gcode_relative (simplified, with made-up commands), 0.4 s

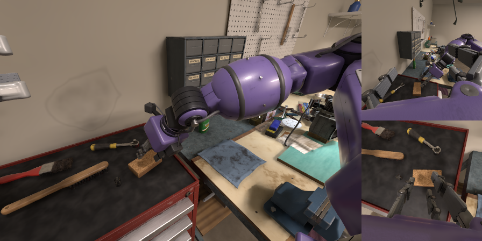R 548 -171 101, 55 24 -80, 14 -97 -20, 40. L 524 29 379, 24 -97 -7, -93 -25 26, 128. Camera 171 -50 438, 72 -48 -50, -55 -84 0

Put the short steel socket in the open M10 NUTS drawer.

T1 G91 G1 X14.4 Y83.7 Z-10.2 A-9.7 B1.8 C6.4 S39.5
T2 G91 G1 X0.0 Y0.1 Z0.0
